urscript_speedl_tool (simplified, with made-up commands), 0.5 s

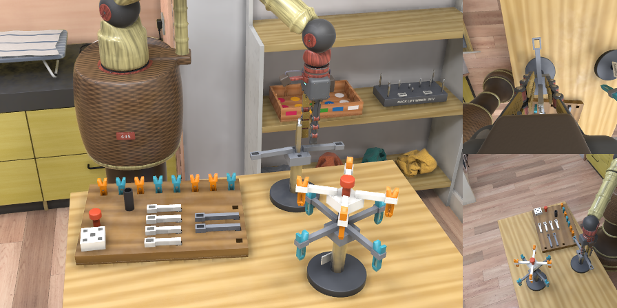R 212 853 1438, 0 100 0, 17 0 -98, 24. Camera 1059, 0 54 84, 100 0 0

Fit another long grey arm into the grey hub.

speedl(in_tool([-0.036, 0.016, -0.141, 0.00, 0.00, 0.02]), a=5)
rq_move(208)
